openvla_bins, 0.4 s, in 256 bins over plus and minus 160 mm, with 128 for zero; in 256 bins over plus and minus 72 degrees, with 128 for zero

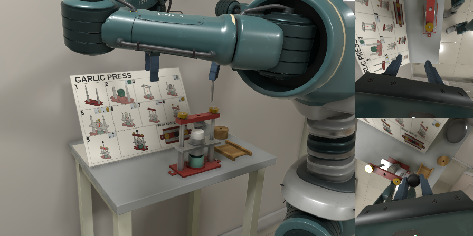R 119 -140 1040, -17 92 34, 31 -28 91, 29. L -71 -128 867, -7 84 54, 26 54 -80, 60. Base. Camera 473, 3 -95 -32

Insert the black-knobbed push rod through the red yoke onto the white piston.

101 134 61 130 111 123 3 94 112 114 140 86 100 139 128 128 128
